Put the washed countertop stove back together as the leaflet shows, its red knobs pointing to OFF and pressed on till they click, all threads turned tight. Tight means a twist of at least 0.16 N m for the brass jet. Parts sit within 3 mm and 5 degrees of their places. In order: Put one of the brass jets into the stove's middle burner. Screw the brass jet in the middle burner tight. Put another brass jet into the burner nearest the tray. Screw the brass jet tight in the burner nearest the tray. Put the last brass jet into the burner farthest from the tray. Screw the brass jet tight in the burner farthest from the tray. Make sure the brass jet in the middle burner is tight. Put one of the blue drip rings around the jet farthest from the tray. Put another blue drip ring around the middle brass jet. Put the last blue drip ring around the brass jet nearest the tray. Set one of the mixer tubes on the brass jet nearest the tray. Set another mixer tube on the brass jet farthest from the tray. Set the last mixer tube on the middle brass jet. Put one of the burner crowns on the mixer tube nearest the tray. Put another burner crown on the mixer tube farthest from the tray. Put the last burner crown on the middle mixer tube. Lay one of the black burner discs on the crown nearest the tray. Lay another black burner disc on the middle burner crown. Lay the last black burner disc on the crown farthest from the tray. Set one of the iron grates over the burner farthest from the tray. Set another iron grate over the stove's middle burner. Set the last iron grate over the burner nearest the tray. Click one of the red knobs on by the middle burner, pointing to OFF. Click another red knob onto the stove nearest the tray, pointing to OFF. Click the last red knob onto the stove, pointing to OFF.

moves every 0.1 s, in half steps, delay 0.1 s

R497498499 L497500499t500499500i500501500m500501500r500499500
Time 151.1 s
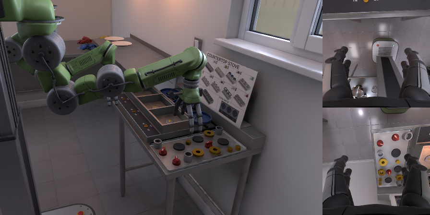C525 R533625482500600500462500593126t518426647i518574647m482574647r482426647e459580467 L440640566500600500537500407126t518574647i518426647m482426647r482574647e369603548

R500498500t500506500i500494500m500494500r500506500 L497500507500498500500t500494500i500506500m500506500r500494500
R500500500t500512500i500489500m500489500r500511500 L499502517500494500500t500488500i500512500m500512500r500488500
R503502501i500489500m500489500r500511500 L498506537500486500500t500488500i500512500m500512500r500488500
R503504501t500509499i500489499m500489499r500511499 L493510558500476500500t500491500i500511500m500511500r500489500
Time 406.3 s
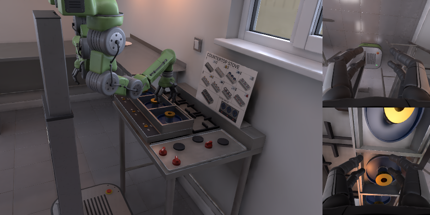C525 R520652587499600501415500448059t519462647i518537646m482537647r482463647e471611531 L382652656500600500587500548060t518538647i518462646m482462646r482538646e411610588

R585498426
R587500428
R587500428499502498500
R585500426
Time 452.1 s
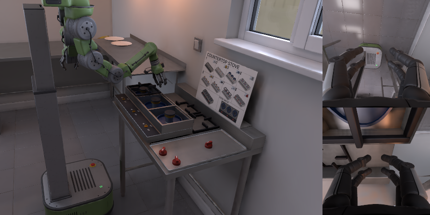C525 R510657665530594514456501590022t518481647i518519646m482520647r482481647e437621606 L339652725500600500588500548060t518538647i518462646m482462646r482538646e368611657

R500536500
hold
R499506498
hold
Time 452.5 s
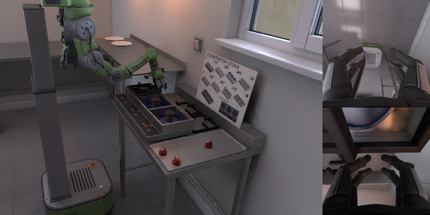C525 R510662666531594515456500590022t518481647i518519646m482520647r482481647e437623605 L338652724500600500588500548060t518538647i518462646m482462646r482538646e368611657

hold
hold
B500494500
B501483500
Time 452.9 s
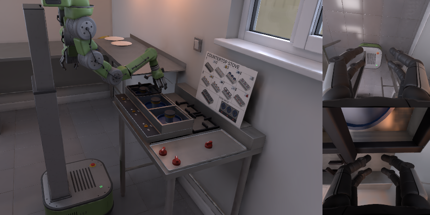C525 R511662665531594514456501590022t518481647i518519646m482520647r482481647e437623604 L339652724500600500588500548060t518538647i518462646m482462646r482538646e368611656

B502470500
B504459499
B504450499
B505442499
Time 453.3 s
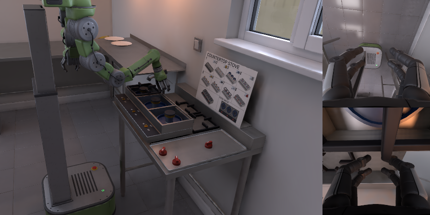C525 R518662651531594515457500590022t518481647i518519646m482520647r482481647e445623591 L347652711500600500588500548060t518538647i518462646m482462646r482538646e376611642

B505437499
B505434499
B504435499
B504437499
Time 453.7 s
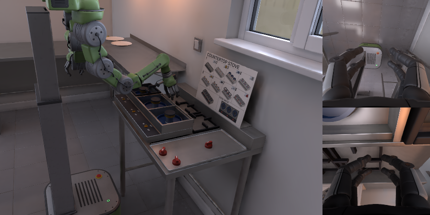C525 R532662628531594515457500590022t518481647i518519646m482520647r482481647e458623567 L360652687500600500588500548060t518538647i518462646m482462646r482538646e389611620

B504442498
B504450499
B504459499
B503470500
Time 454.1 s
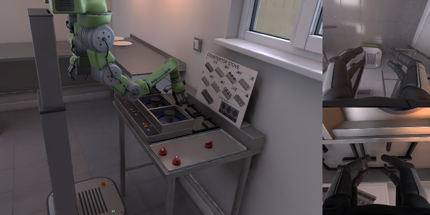C525 R543662608531594515457500590022t518481647i518519646m482520647r482481647e468623549 L372651668500600500588500548060t518538647i518462646m482462646r482538646e400611601

B501483500
hold
hold
hold
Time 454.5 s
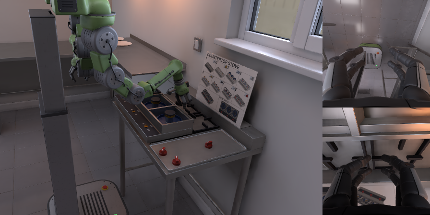C525 R545662605531594515457500590022t518481647i518519646m482520647r482481647e470623545 L373652665500600500588500548060t518538647i518462646m482462646r482538646e402611597

hold
hold
hold
hold
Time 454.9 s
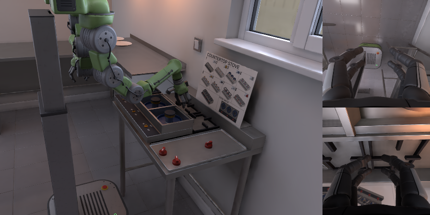C525 R545662605531594514457500590022t518481647i518519646m482520647r482481647e470623545 L373652665500600500588500548060t518538647i518462646m482462646r482538646e402611597

hold
hold
R502498511
R509498521
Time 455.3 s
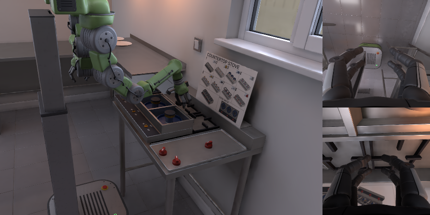C525 R545662606531594514457500590022t518481647i518519646m482520647r482481647e471623545 L373652665500600500588500548060t518538647i518462646m482462646r482538646e402611597

R522498540
R532500558
R538500575
R539500580
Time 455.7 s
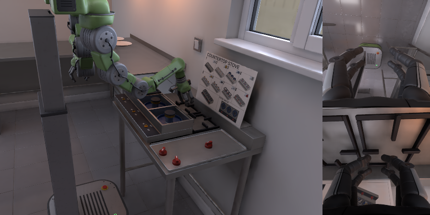C525 R551663617531594514457501590022t518481647i518519646m482520647r482481647e478616554 L373652665500600500588500548060t518538647i518462646m482462646r482538646e402611597

R535500570
R527504554
R513510530
R504514509
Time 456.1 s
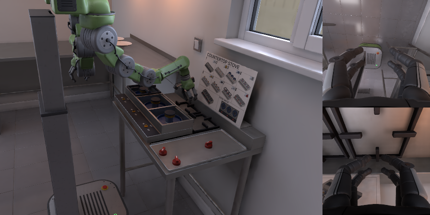C525 R557664629531594514457501590022t518481647i518519646m482520647r482481647e484606564 L373652665500600500588500548060t518538647i518462646m482462646r482538646e402611597

R499510498
hold
R499500498
hold
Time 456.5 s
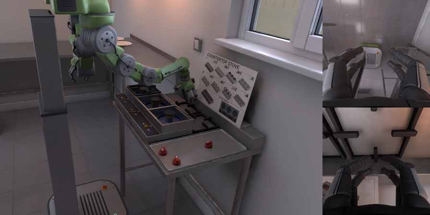C525 R557666629531594514457500590022t518481647i518519646m482520647r482481647e484606564 L373652665500600500588500548060t518538647i518462646m482462646r482538646e402611597

hold
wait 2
R499498496
R501496494
hold
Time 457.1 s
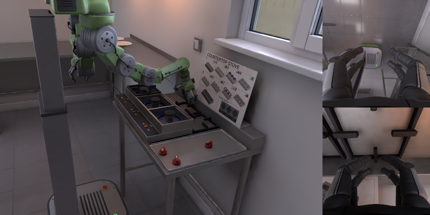C525 R557665629531594514457500590022t518481647i518519646m482520647r482481647e484606564 L373652665500600500588500548060t518538647i518462646m482462646r482538646e402611597

hold
hold
R498506497
R498514497
R498526497501500502500
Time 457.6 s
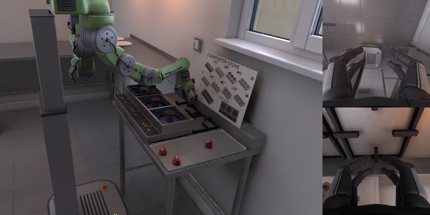C525 R557667629531594514457500590022t518481647i518519646m482520647r482481647e484606564 L373652665500600500588500548060t518538647i518462646m482462646r482538646e402611597

R499534498
R499538498
R499534498
R499524498
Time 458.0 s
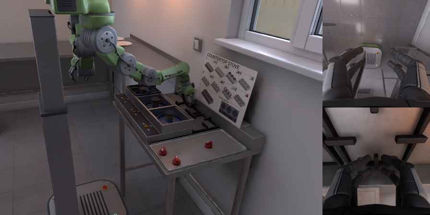C525 R557674629530594515457500590022t518481647i518519646m482520647r482481647e485606564 L373652665500600500588500548060t518538647i518462646m482462646r482538646e402611597

R498514497
R499504498
R498504497
hold
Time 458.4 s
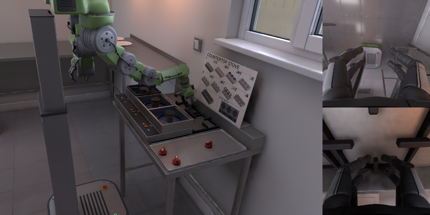C525 R557676629531594515457500590022t518481647i518519646m482519647r482481646e485606564 L373652665500600500588500548060t518538647i518462646m482462646r482538646e402611597

Rt500503500i500498500m500497500r500502500
Rt500505500i500495500m500495500r500505500
Rt500505500
Rt500505500i500495500m500495500r500504500
Rt500505500i500495500m500495500r500504500
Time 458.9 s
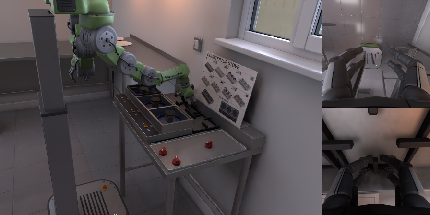C525 R557676629531594515457500590012t518487647i518515647m482515646r482485646e485606564 L373652665500600500588500548060t518538647i518462646m482462646r482538646e402611597

Rt500505500i500495500m500495500r500504500
Rt500501500i500495500m500495500r500504500
Ri500495500m500495500r500504500
Rt500503499i500498500m500499500r500501500
Rt500514494i500485492m500485493r500515493
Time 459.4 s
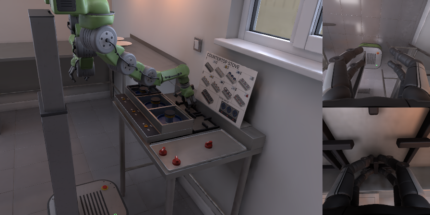C525 R557676629531594515457500590006t518488647i518510647m482511647r482487647e485606564 L373652665500600500588500548060t518538647i518462646m482462646r482538646e402611597

Rt500524488i500472483m500472484r500529484
Rt500529482i500464474m500463475r500537475
Rt500527483i500465476m500465476r500536477
Rt500526484m500465477r500535478
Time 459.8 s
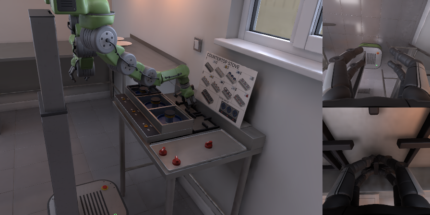C525 R557676629531594515457500590000t519492646i518507646m482509645r482490645e485607564 L373652665500600500588500548060t518538647i518462646m482462646r482538646e402611597

Rm500465478r500534479
Ri500467477
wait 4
R496500498
hold
hold
R496486498
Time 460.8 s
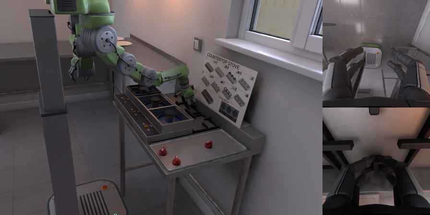C525 R557676629532594515457500590000t519492646i518507646m482509645r482490645e485607564 L373652665500600500588500548060t518538647i518462646m482462646r482538646e402611597

R496470498
R500434500
R503400501i500466476
R499384498
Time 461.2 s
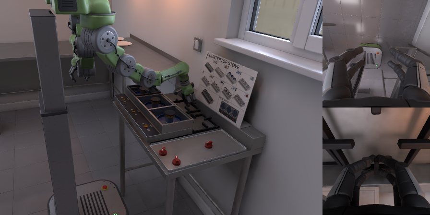C525 R557667629532594515457500590000t519493646i518507646m482509645r482490645e484608563 L374652665500600500588500548060t518538647i518462646m482462646r482538646e402611597

R494376494
R478390488
R458414480
R429444466
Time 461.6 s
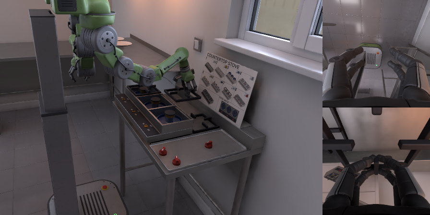C525 R550646626532594516457500590000t519493646i518507646m482509645r482490645e481608562 L373652665500600500588500548060t518538647i518462646m482462646r482538646e402611597

R408456456
R393472448
R392482447
R393494448t499524485i500465475
